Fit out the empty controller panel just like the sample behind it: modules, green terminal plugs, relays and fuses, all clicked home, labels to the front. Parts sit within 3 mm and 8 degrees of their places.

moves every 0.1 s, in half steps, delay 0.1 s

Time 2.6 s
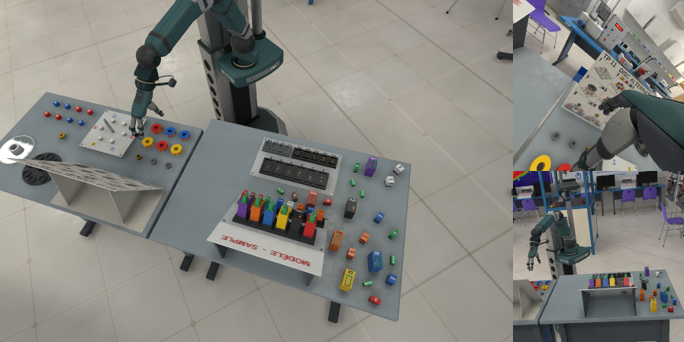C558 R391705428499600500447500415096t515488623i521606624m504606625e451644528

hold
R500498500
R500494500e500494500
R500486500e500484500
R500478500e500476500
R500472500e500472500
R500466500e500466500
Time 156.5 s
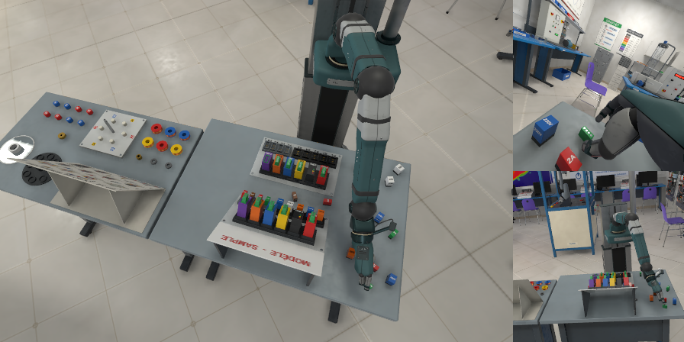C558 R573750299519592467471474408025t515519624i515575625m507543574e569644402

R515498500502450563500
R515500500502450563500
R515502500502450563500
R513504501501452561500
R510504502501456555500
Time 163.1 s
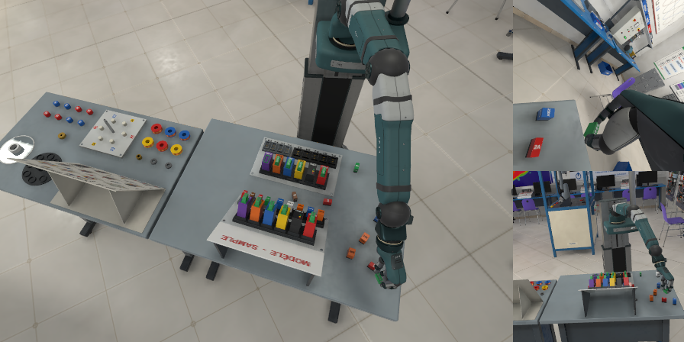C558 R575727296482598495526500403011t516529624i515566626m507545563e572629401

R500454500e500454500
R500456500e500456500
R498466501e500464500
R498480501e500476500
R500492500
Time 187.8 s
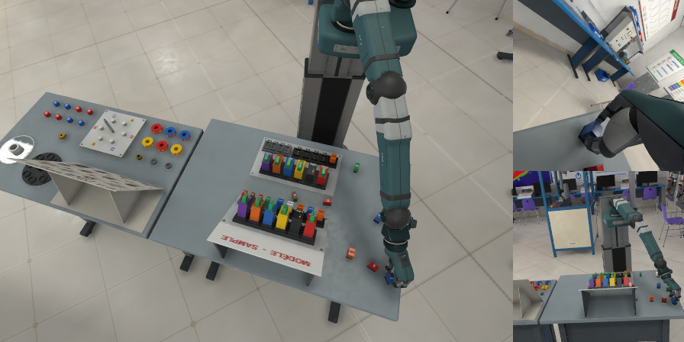C558 R593753300491598485525488404013t515526624i515564625m507544567e579652405

R492474510t501516496i503484495m500500499
R488458521499502498500t502520495i503481494m500500498
R482450539499504498500t502520494i503481493m500500497
R477446565501504497500t502520494
R471450590502506499500
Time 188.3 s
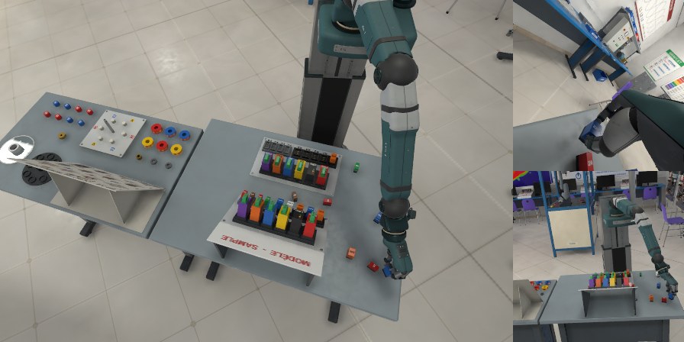C558 R589743308491598485522487403012t515527624i516563625m507544564e578627401

R467458607501506497500m500501499
R465468617503508497500
R466478623503508497500
R466484623503508497500
R463488622503510497500
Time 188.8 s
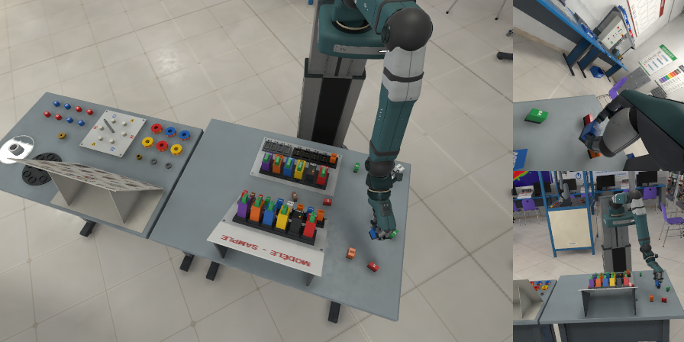C558 R581735336492599485516487402012t514527624i517563625m507545563e576606403

R461492623503510497500
R463494622501510497500
R464496624501512497500t504520494
R461496623501514497500
R460500624501514497500
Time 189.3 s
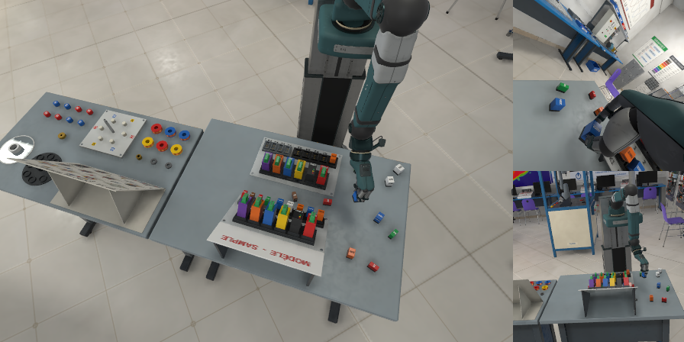C558 R572733368494599487507487401012t515527624i517563625m507545563e570596406

R459502622501516497500
R459504622501518497500
R457506623501522497500
R455510619500524496500
R457518608500526496500
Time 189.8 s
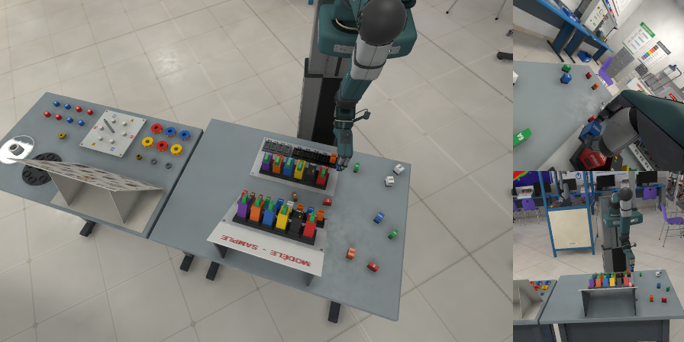C558 R561733400495599488490487401012t515527624i517563625m507545563e560600405

R462526590501524497500
R470536564501520497500
R479542540501514497500
R487538519500508500500
R494528507
